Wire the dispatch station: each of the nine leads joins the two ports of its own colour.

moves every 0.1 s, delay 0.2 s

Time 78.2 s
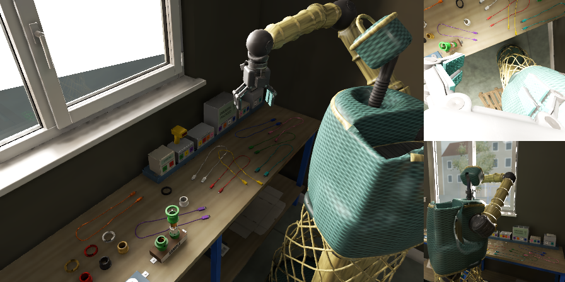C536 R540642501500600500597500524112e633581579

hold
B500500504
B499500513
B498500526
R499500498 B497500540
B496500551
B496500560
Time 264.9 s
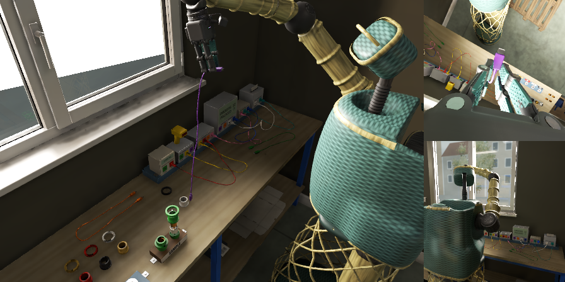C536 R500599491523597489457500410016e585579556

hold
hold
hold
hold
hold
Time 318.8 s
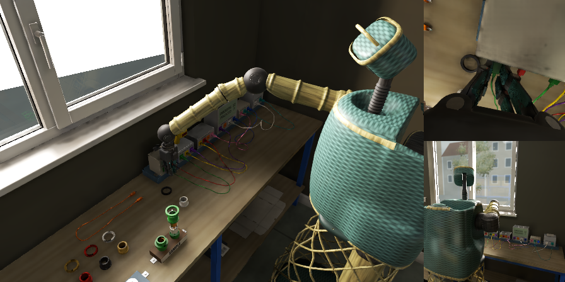C536 R448767552501600499562500579016e552650568

R495499503
hold
hold
hold
R496499503
R493499505
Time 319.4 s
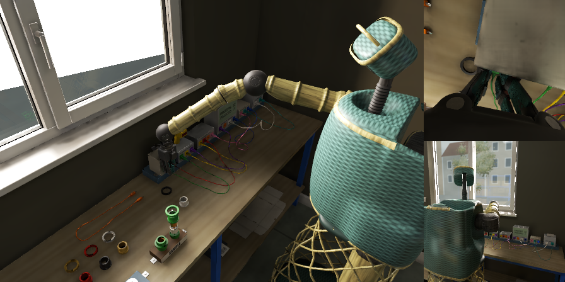C536 R447767553501600499562500578016e551652567

R492499506
R492499506
hold
R491499507
hold
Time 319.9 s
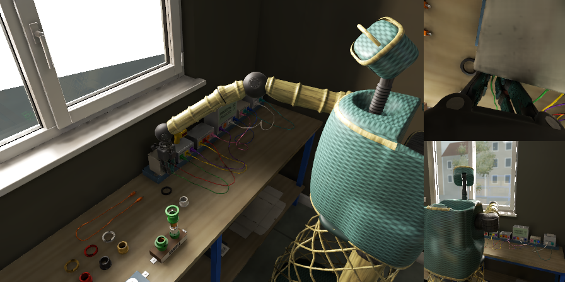C536 R446767553502600499562500578016e551654567

hold
R496499503
R500499500
R501499499
hold
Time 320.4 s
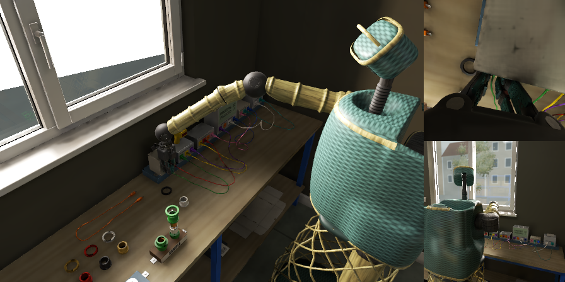C536 R446767553501600499562500578016e551654567

hold
hold
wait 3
R501499499500500500514
hold
hold
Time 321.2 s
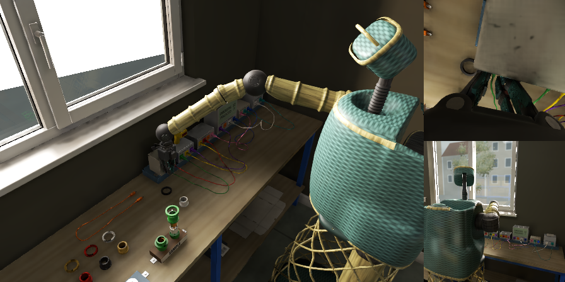C536 R446767553500600500562500579016e551652567

hold
R500499500
R502495499
R505490496500501500500
R508484493500503500500
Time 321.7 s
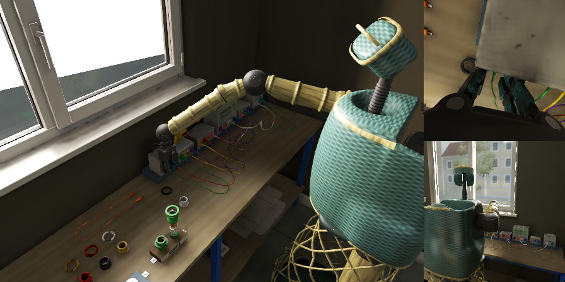C536 R447767553500600499562500579030e551652567

R509482490500508500500
R506484488500517500500e503482498
R504490486500524500500e502491500
R502495487500529500500e500496498
R500498488500531500500e499501498
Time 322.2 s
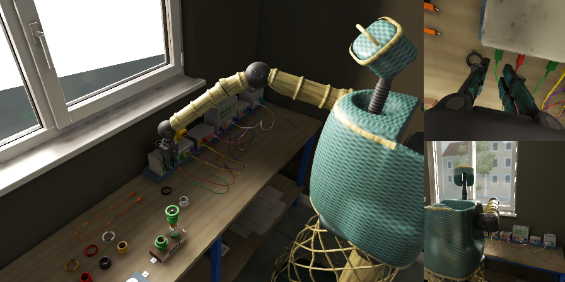C536 R450759548500600500575500566030e553641567

R498498488500531500500e499506502
R497500487500531500500e498506498
R497501487500532500500e497507497
R497501484500530500500e497508496
R497501484500526500500e497508496
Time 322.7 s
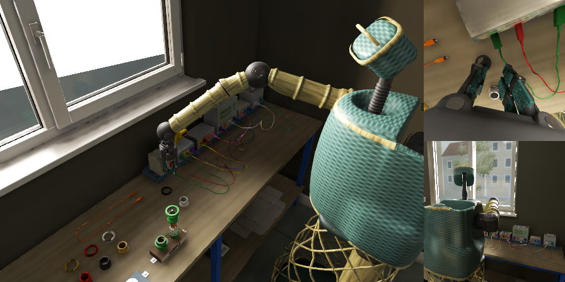C536 R450758542500600500598500519030e553642566

R497501484500522500500e497507495
R497501484500516500500e497508496
R497501485500511500500e498510498
R498501490500506500500
R499500495
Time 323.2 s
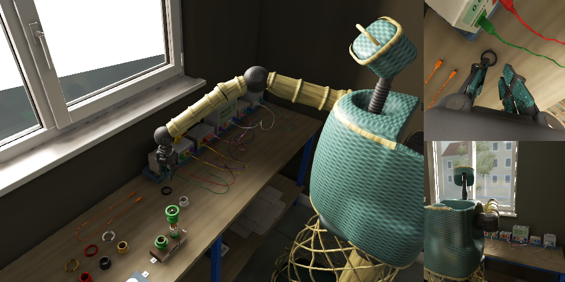C536 R448759532500600500596500472030e551648564

hold
hold
hold
R500500501
R501500502
B500500502
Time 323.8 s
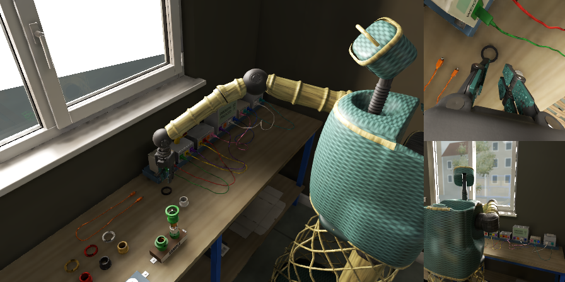C536 R447759530500600500595500469030e550648563

R501499501 B500500503
R500500501500501500500 B500500504
R501500504 B500500505
R502500505 B500500506
R502499507500501500500 B500500507
